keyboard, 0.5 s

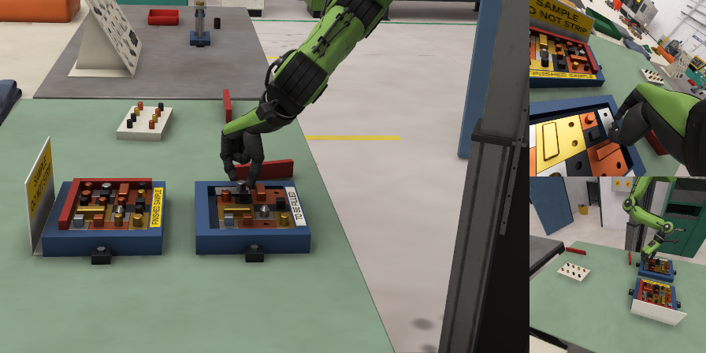R -21 499 1165, 0 100 0, -75 0 66, 13, tips 16 27 125, 15 66 125, 7 43 74, -10 40 66. Base. Camera 558, 1 39 92, 100 -4 0

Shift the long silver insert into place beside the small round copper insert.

> f6 s1 e4
